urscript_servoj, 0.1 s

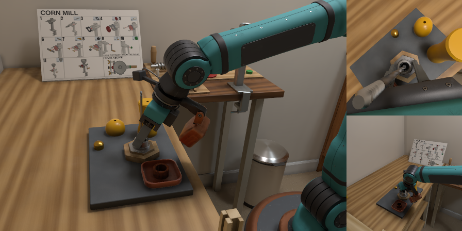R joints -7 -6 112 -16 51 -144, 677 28 66, 42 -16 -89, -37 -93 0, 45. Camera 697 670 454, -13 -88 -45, -99 13 4
servoj([-0.1232, -0.1024, 1.9553, -0.2826, 0.8849, -2.5076])
rq_move(151)

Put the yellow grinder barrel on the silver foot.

sync()
